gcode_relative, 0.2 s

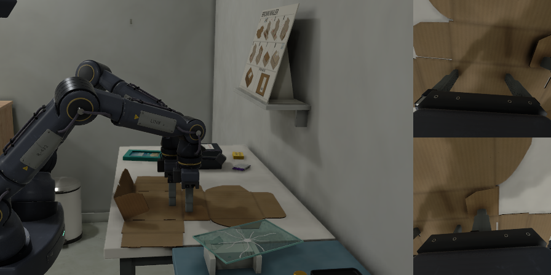R 561 -81 24, 0 0 -100, 1 -100 0, 0. L 514 46 15, 1 0 -100, 0 -100 0, 110. Base. Camera 505 -1268 496, 8 97 -22, 100 -8 3

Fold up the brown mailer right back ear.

T1 G91 G1 X-14.3 Y0.6 Z2.6
T2 G91 G1 X0.7 Y0.2 Z6.9 A0.2 B-0.1 C0.3 S69.5
